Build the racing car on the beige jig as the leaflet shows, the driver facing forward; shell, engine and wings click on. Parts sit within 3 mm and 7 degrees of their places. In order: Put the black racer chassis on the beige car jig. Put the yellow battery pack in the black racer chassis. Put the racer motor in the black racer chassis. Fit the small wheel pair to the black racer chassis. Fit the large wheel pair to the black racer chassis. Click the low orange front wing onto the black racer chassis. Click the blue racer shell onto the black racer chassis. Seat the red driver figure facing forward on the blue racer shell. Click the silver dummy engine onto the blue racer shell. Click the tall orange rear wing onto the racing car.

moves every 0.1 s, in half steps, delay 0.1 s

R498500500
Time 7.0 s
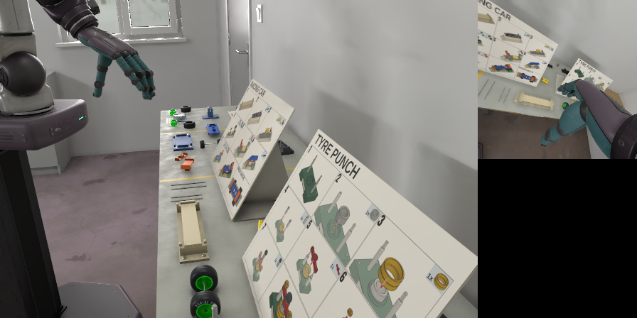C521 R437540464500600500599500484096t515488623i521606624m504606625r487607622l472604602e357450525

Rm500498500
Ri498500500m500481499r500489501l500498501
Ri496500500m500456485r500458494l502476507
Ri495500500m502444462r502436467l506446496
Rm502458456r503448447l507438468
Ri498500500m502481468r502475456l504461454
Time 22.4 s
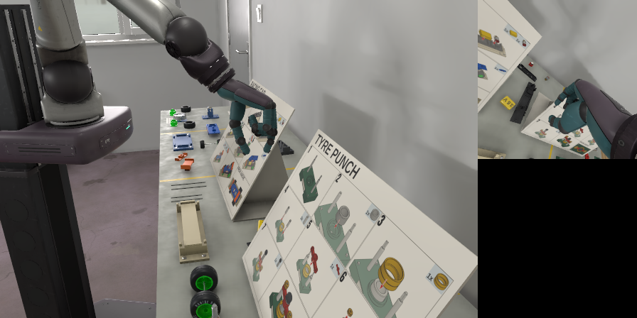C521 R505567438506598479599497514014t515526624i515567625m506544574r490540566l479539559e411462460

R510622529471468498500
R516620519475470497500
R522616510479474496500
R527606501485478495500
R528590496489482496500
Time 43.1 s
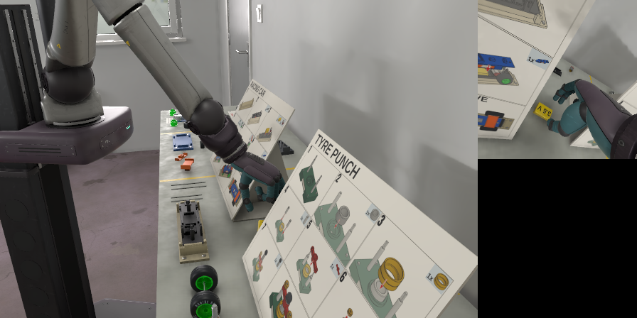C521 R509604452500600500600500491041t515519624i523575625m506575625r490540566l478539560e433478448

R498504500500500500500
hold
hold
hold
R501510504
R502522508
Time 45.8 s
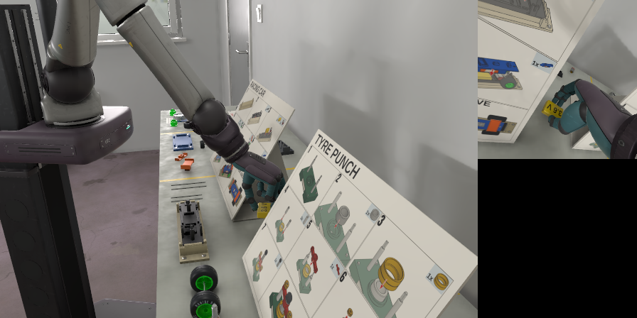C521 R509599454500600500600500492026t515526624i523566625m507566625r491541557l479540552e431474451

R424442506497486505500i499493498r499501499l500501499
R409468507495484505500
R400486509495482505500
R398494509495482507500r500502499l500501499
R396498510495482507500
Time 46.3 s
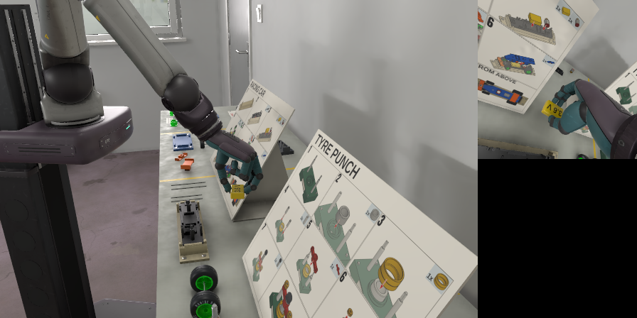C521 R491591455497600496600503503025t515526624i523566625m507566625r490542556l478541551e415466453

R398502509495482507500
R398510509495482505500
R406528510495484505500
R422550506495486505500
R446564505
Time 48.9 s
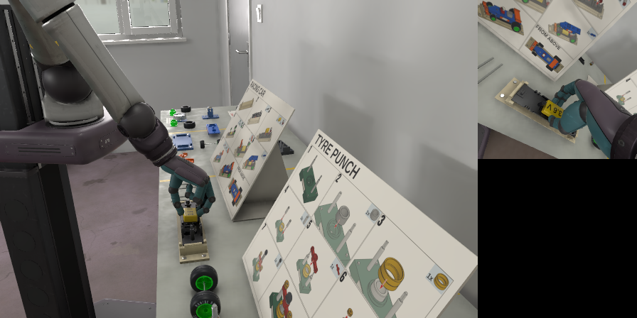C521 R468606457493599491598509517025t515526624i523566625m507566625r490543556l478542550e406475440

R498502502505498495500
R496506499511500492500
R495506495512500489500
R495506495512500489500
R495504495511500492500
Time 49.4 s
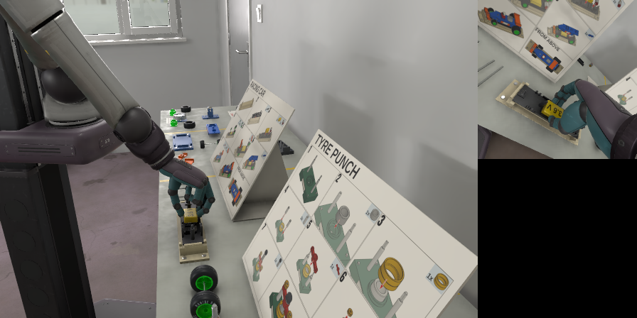C521 R468607457498600497598503518025t515525624i523566625m507566625r490543556l478542550e398480433

R497504495507500494500
R500500502498500500500
hold
hold
R500500502498500502500i500495499m499494498
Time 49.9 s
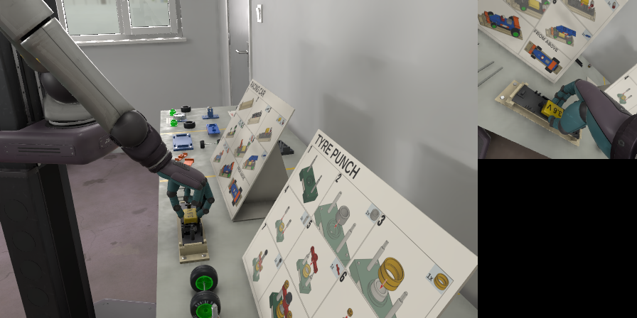C521 R468607457499600498598501517025t515525624i523565625m507566625r490543556l478542550e396482432

hold
hold
Rt501510498i500496499m500496498
R498500502t500503500i500499500m500499500
R498498502t500499500i500501500m500501500
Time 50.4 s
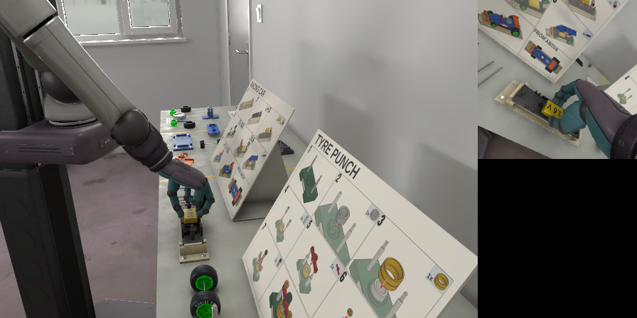C521 R468607457498600498598502517026t515525624i524566625m506566625r490543556l478542550e397481433

Rt500497500i500504500m500504500
Rt500495500i500506500m500505500
Rt500496500
Rt500498500i500503500m500504500r500498502l500499502
Ri500502500m500503500r500499504l500499503
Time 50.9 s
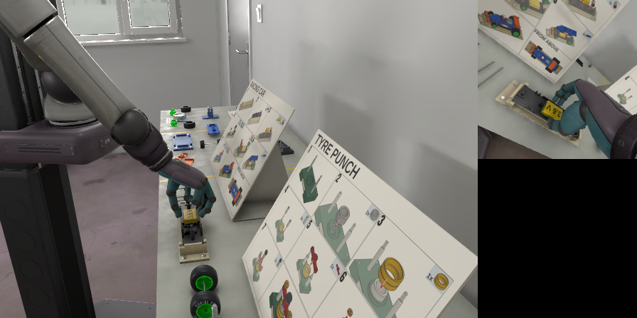C521 R468607457498600498598502518037t515520624i524572625m506572625r490543556l478542551e397481433

Rr500497505l501498506
Rr500499506l501499503
R500490500i500501500
R498474500r500500504l500500502
R498460500r500500502
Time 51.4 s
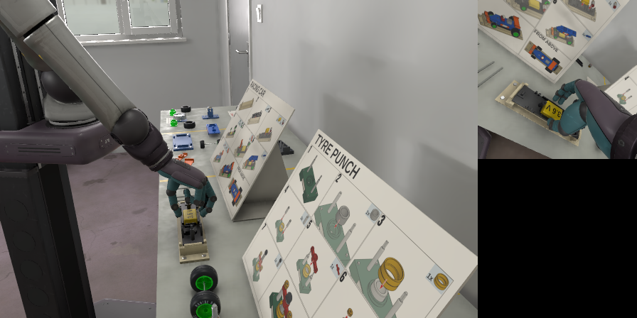C521 R468606457498600498598502518039t515520624i524573625m506574625r490540563l479540556e396480434

R498454500r500500502
R498460502r500500502l500500502
hold
hold
R500496500
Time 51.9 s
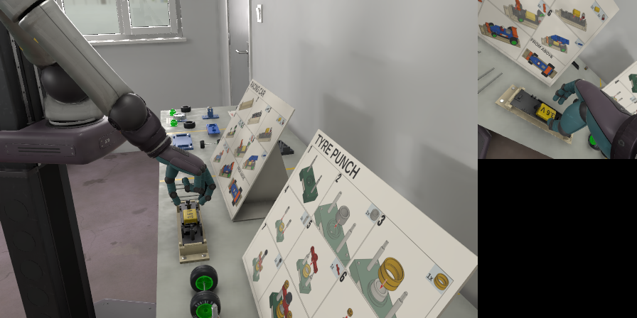C521 R468599457498600497598502517039t515520624i524574625m506574625r490540566l478540559e393474439

Rl501499501
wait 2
Rt500497501i499505501m500496498
Rt500487502i497515502m499483488
Rt500476501i495523501m499471468
Rt500473498i494526498m500476458
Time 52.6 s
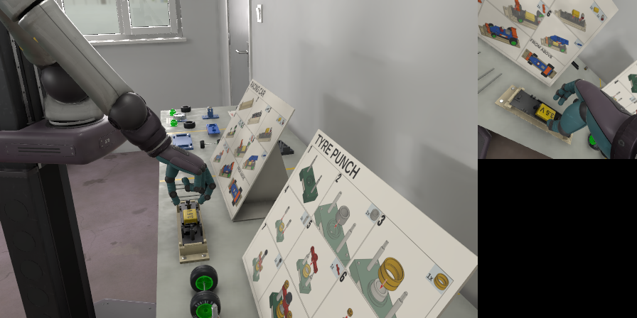C521 R468599457498600498598502518046t515512626i522584627m506562618r490540566l479539560e393474439

Rt500480497i494517497m501488464
Ri496509497m501498480
hold
hold
hold
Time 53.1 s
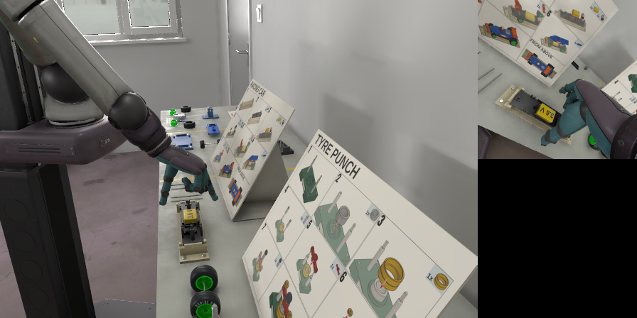C521 R468599457498600498598502518071t515488623i515603625m506544575r490540566l479539560e393474439

R502482502t500511502i500494501
R508464500500502500500t500517502i500488501
R531448500498506498500i500489500
R555444499496508499500t500510500
R580450500496512499500t500509499i500493499
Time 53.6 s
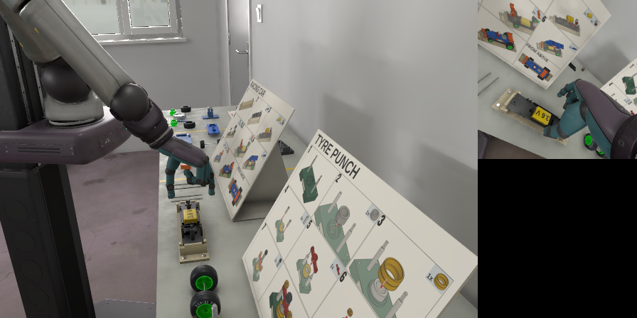C521 R472592457499600497599502515047t515505625i515590625m506544575r490540566l479539560e394469445

R596460498496514499500t500510500i500488500
R604468497496516499500t500511500i500487500
R606472498496516499500t500504500i500496500m500500499r500500499
R606472498495516497500t500501500i500497500
R606472498495516497500t500502500
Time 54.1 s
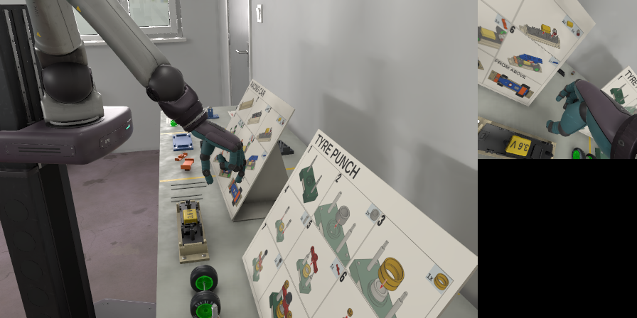C521 R493586456498600494600502505031t515515625i515579625m506544574r490540566l479539560e412463457

R606472498493516497500i500494500l500500499
R606472498493516497500i500499500l500501500
R606470498493516497500l500501500
R606470498493516497500r500500501l500500501
R606470498494516499500
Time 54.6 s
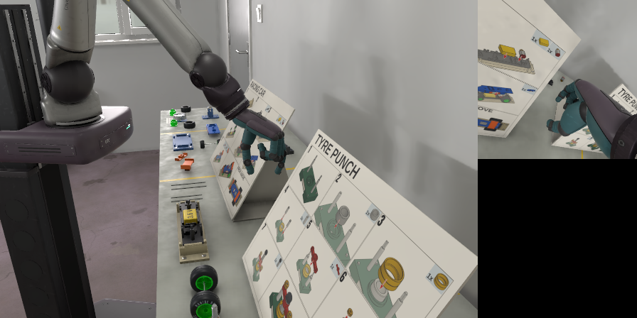C521 R514580455499600491600501493028t515517625i515576625m506544574r490540566l479540560e430463473

R606472498496516499500
R605472496496514499500
R605474492493514497500
R599478487494512499500
R596482482496510499500
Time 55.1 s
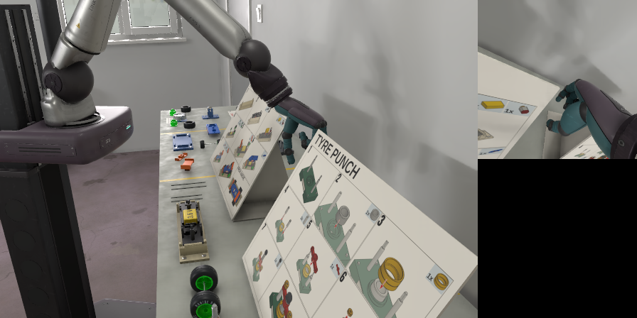C521 R536575454498599488599500483028t515517625i515576625m506544574r490540566l479539560e445468487

R588486473
R581492467498504498500
R574496462
R571498458
R571498457
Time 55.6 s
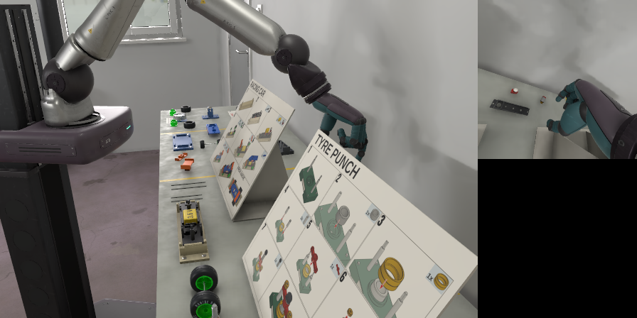C521 R553574448497599487598500480028t515517625i515576625m506544574r490540566l479539560e456478487

R570500455
R571506457e550570477
R567516457
R556536466
R544554474
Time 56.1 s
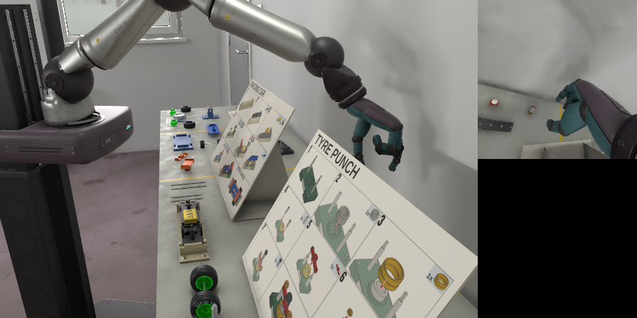C521 R568576439497599487598500480028t515517625i515576625m506544574r490540566l479539560e466491482

R527570482
R514578489
R503582495
R500582500
R498582500
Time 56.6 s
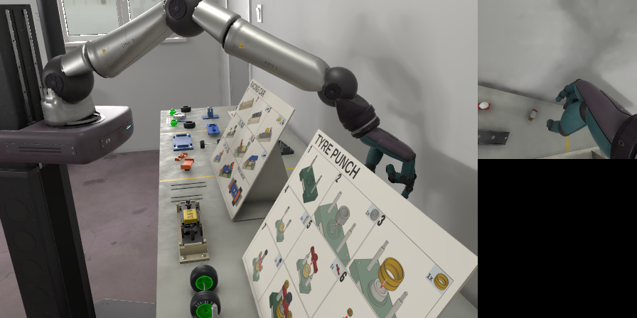C521 R572592437497599487598500480028t515517625i515576625m506544574r490540566l479539560e471503479

R498576500
R496562501
R498542500
R498522500
R498512498
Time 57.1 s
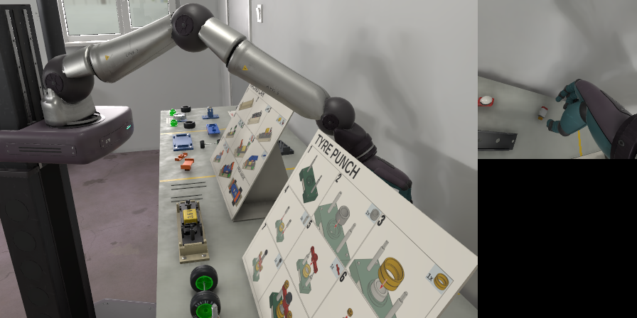C521 R572604437498599486598500480028t515517625i515576625m506544574r490540566l479539560e474510478

hold
hold
hold
R498512500
R496524501
R496540501500498500500
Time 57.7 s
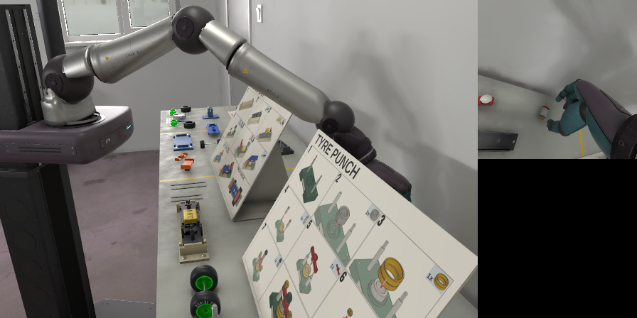C521 R572605437498599486598500480028t515517625i515576625m506544574r490540566l479539560e474511477

R496548499t500506500i500495500
R496548499
R496540499i500495500
R496526499t500505500i500495500
Rt500505500i500495500m500500501
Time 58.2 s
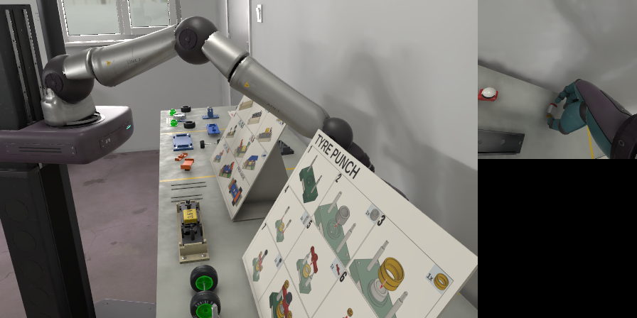C521 R571615437498599486598500481020t515523625i515572626m506544574r490540566l479539560e475517476

R498502500t500505500i500495500
Rt500502499i500497499
Rt501506498i501493498m500500498r500500498l500500498
Rt501510497i501489497m500500497r500500497l501500497
Ri501490498m500500497
Rt501510498m500500497r500500497l501501497
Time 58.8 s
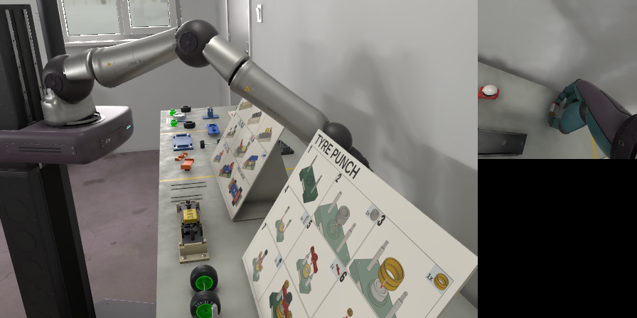C521 R571615437498599486598500481015t515526624i515568625m506544572r490540564l479539558e475517476

Rm500500497r500500497
Rm500500497r500500497l500500498
R498488498m500500497r500500497l500500498
R498470498
R498448500m500500497r500500497l500501498
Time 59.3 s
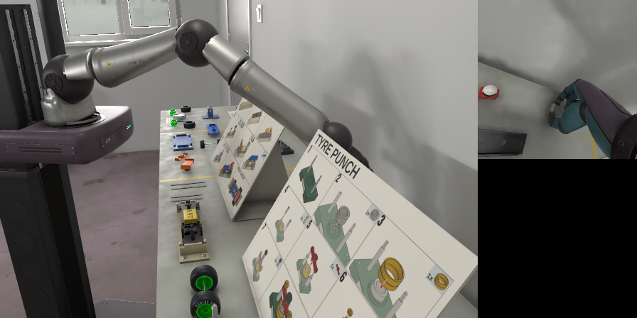C521 R571614437498599486598500481015t515526624i515568625m506544567r490540560l479540554e475516476

R498430500
R498418500m500500497r500501498l500501498
R498412500
R498410500
R498410500m500501499r499501499l500501499
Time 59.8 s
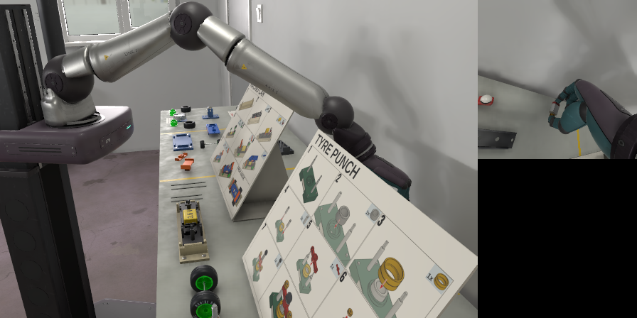C521 R571599437498599486598499481015t515526624i515568625m506544564r491541557l479541552e472506478

R498410500
R498410500
R497412505m500501499r500502499
R495414513
R492424532
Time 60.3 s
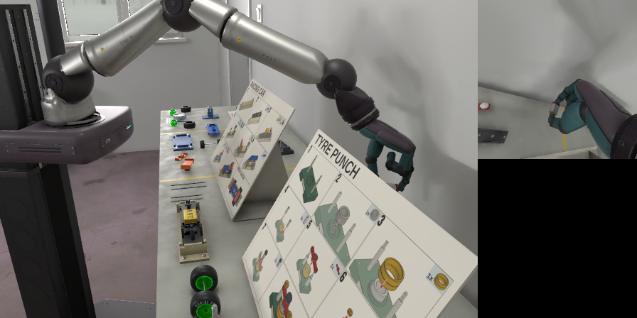C521 R571581438498599486598499481016t515526624i515568625m506545563r490543556l478542551e469497480

R489438555
R481460574500502502500
R473478585500508502500
R459490578500520502500
R445496559500534502500
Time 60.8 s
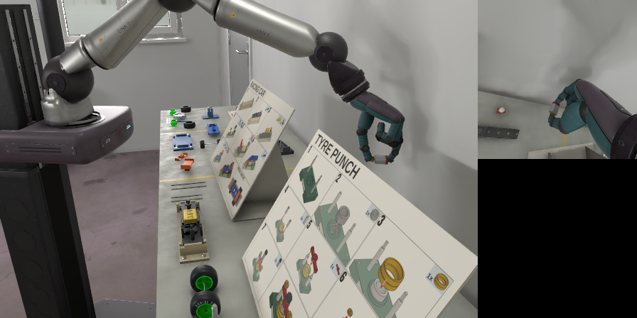C521 R567573451497599487597500477016t515526624i515568625m506545562r490543556l478542551e465487491

R433498532500548502500
R428498509500556502500e489490604
R426498497500560502500e492500598
R427496491500560502500e494508589
R426496489500560502500
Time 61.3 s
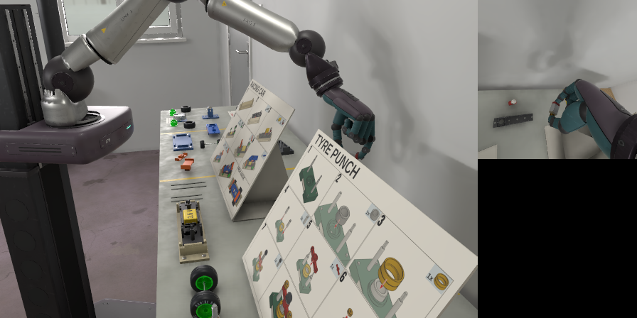C521 R553573455491599490582501443016t515526624i515568625m506545562r490543556l478542551e462484511

R426496487501560504500
R426498487503560504500
R426498487503560504500
R426500487502560502500
R426500487500560502500
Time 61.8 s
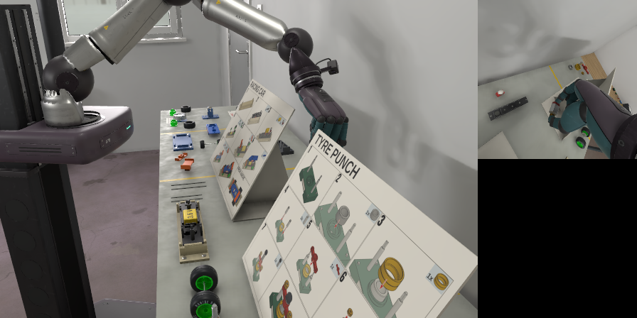C521 R538573453487599496552504415016t515526624i515568625m506545562r490543556l478542551e460486523

R426500487500560502500
R426498487502560502500
R424500487502560502500
R424498487502560502500
R424498487502558502500
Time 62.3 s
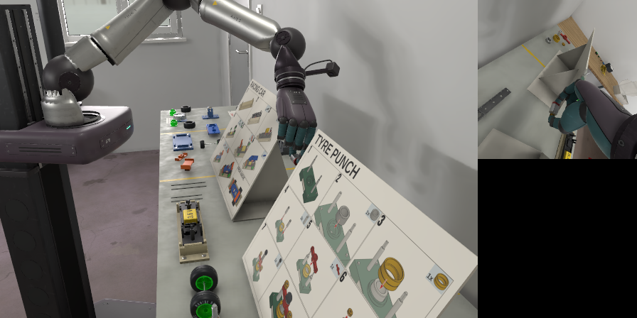C521 R524573451486599503512505401016t515526624i515568625m506545562r490543556l478542551e460488529

R424498487504558501500
R426500487504558501500
R424500487504560501500
R424500487502560502500
R424498487502560500500e508512500
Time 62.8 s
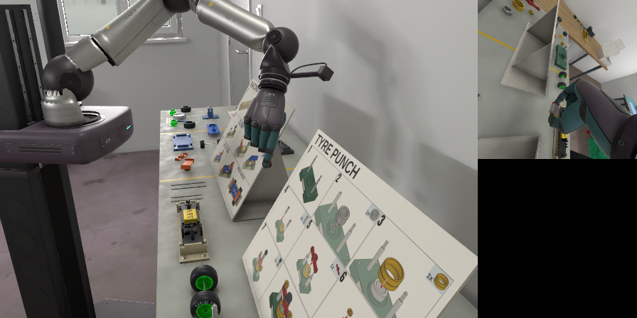C521 R509573449489599511471507405016t515526624i515568625m506545562r490543556l478542551e461490530

R424498487502560500500
R424498487502560500500
R424498489504558499500
R422500488504558499500
R424500489504560499500
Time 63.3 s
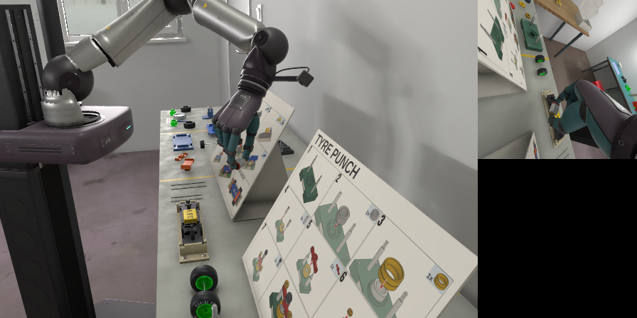C521 R494573447496599516435509425016t515526624i515568625m506545562r490543556l478542551e462490529

R422500488502560500500
R424498489502560498500
R422498490502560498500
R424506489502558498500
R424520489502558498500
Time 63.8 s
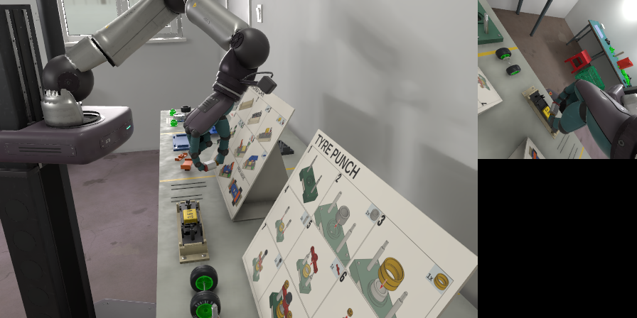C521 R479573445504599517410511459016t515526624i515568625m506545562r490543556l478542551e463489525

R435542491502550500500
R450566494502538500500
R469584496500522500500e533544481
R483596497e536554484
R491598498500504500500e534556487
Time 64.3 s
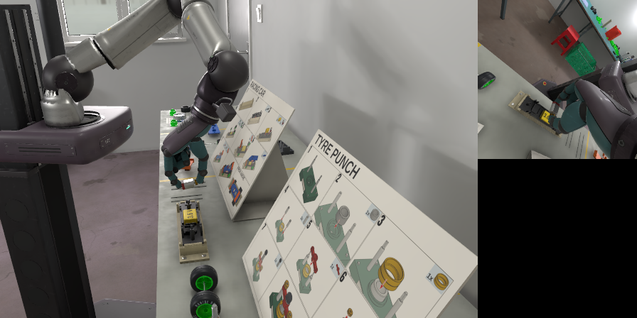C521 R470586443509598516402512482016t515526624i515568625m506545562r490543556l478542551e468495520

R496600499
R498590498
R498576500
R498552500
R498528500
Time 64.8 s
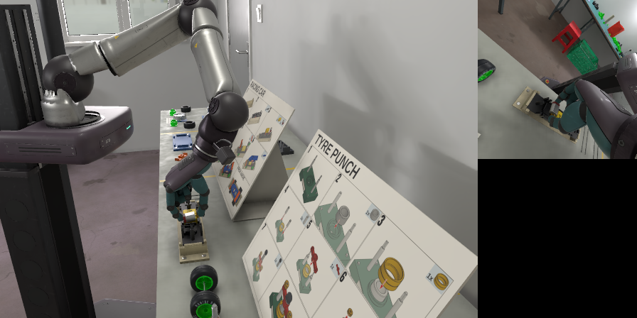C521 R470604443509598516402511483016t515526624i515568625m506545562r490543556l478542551e473505517

R498510498
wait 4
R498500498
Rt500509498
hold
hold
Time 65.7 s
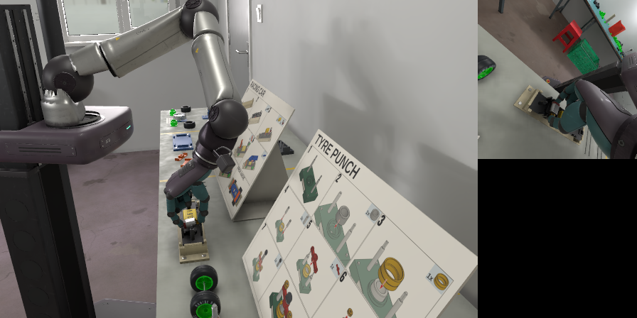C521 R470605443509598516402512483016t515526624i515568625m506545562r490543556l478542551e473506517

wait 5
R498500500
R498504502502502500500
R498506502
R498510502
R498508500
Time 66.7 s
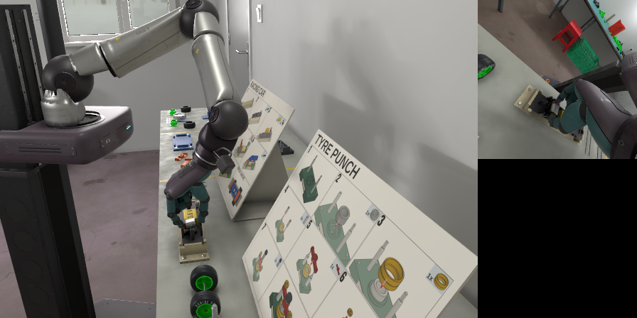C521 R470606444509598516402512484016t514526624i515568625m506545562r490543556l478542551e474506516

hold
R496504499
R494504499500500498500
R494504499500500500500
R498500498
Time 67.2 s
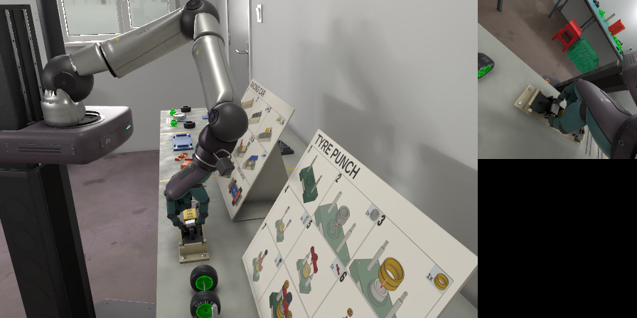C521 R469606444509598516402512484017t514525624i515568625m506545562r490543556l478542551e474506516

R498500498
hold
hold
hold
hold
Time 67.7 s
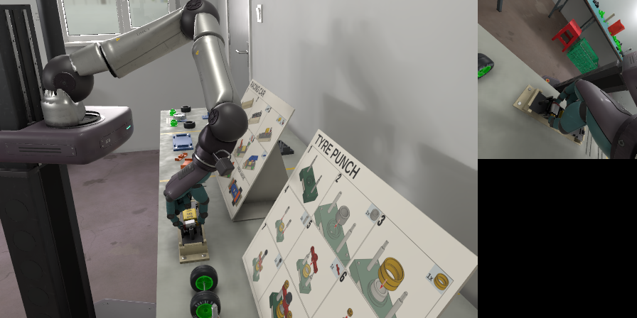C521 R469606444509598516402511484017t514525624i515567625m506545562r490543556l478542551e474506516

hold
hold
hold
R496494499
R496490499500502500500
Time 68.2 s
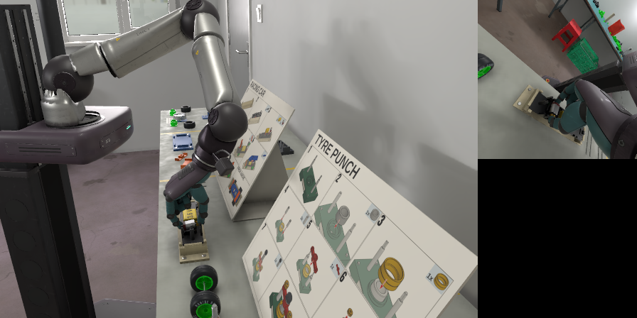C521 R469606444509598516402511484017t514525624i515567625m506545562r490543556l478542551e474506516

R498488498500504502500
R500492500
R502496500500504502500
hold
hold
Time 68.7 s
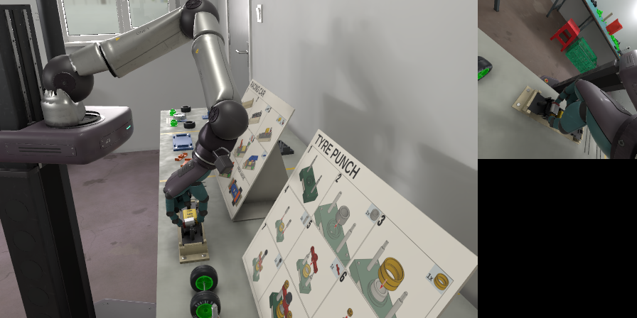C521 R469605444508598516402510486017t514525624i515568625m506545562r490543556l478542551e474506516

hold
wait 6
R500498498506498501500
R499498496511498502500
R499500496511498502500
R499504496
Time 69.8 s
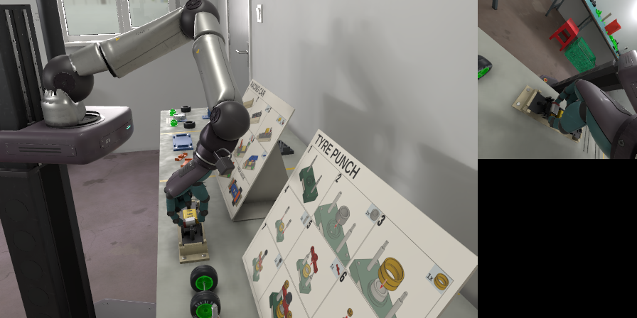C521 R469605444507598519401510486017t514525624i515568625m506545562r490543556l478542551e474506514

R498508498t502510498
R498510498
hold
hold
R494502499
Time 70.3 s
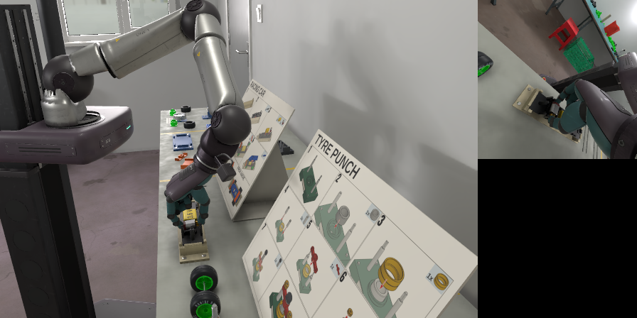C521 R469606443507597521401510486017t515525624i515568625m506545562r490543556l478542551e475507513

R492500500
R494502499501500504500
R498502498500500508500
R500504500499500513500
R502506500497500515500
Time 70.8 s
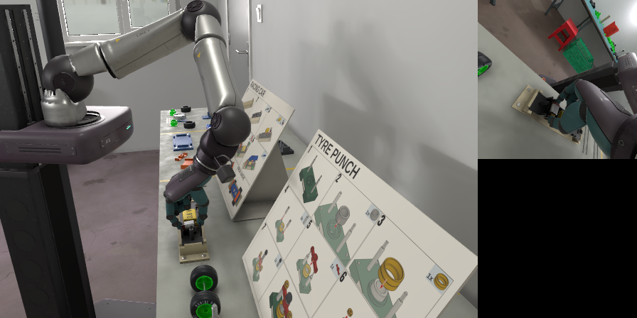C521 R469607443504598521401507486017t515525624i515568625m506545562r490543556l478542551e475509513

R502504502497500515500
R504504499497500513500
hold
R502502500499500504500
hold
